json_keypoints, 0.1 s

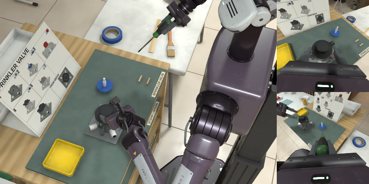R 384 -339 272, 54 55 -64, 71 -70 0, 29. L 459 76 155, 63 -43 -64, -57 -82 -1, 76. Base. Camera 91 801 1434, 19 -55 -81, -94 -35 1
{"right": {"points": [319.7, -404.9, 349.2, 366.6, -322.0, 272.1, 401.4, -356.3, 271.9]}, "left": {"points": [383.6, 127.4, 232.6, 432.0, 36.3, 154.8, 486.6, 114.8, 155.7]}, "base": [0.0, 0.0, 0.000]}

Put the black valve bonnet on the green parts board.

{"right": {"points": [320.0, -405.1, 349.1, 377.1, -332.1, 272.1, 391.6, -346.4, 272.0]}, "left": {"points": [395.9, 118.9, 216.3, 444.3, 27.8, 138.5, 499.0, 106.3, 139.4]}, "base": [-0.1, -0.1, 0.000]}
